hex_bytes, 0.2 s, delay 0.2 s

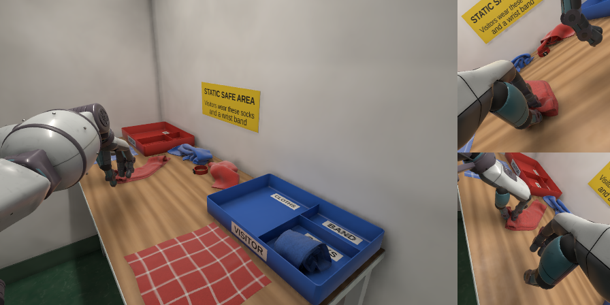R -369 380 755, 0 100 1, 17 0 99, 42, tips 21 26 153, 30 89 155, 6 89 155. L -446 449 925, 24 96 13, -84 27 -47, 4, tips 21 -40 154, 30 -62 155, 6 -67 154. Base. Camera 477, 0 36 93, 100 -1 0

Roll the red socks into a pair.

8037FB80D800800800A498008008008008008008008008008047F47E47C08127FBFFF800800800800800800800800800800800800
